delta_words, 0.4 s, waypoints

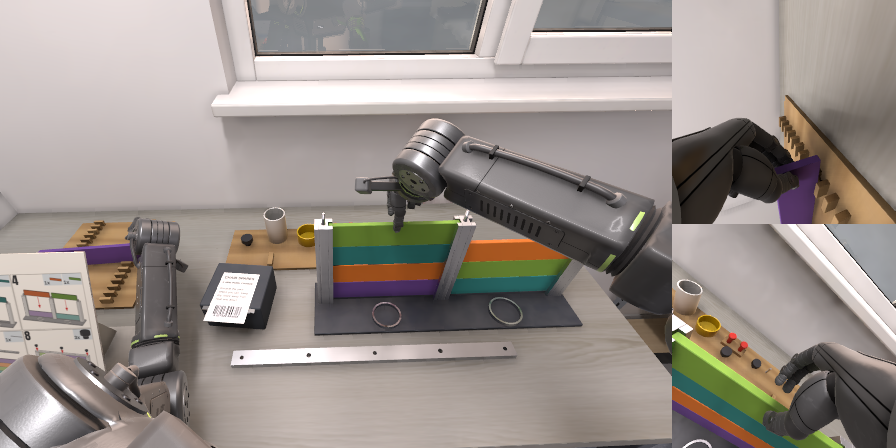R 106 371 434, 1 100 1, 6 -1 100, 28, tips 12 19 104, 20 60 105, 6 59 105, -9 33 55, -18 33 50. L -461 545 528, -76 65 -2, 3 0 -100, 3, tips 13 -32 104, 18 -47 105, 5 -47 105, -8 -35 49, -18 -33 44. Base. Head 32 41. Camera 604, 0 66 75, 100 0 0

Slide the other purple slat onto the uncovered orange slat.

R up 11 open 1t500500500i500500500m500500500r500500500l500500500 L right 28 up 35 away 1 tipleft 5 close 2t506462475i498519490m499520487r500499499l500498500 B500500500
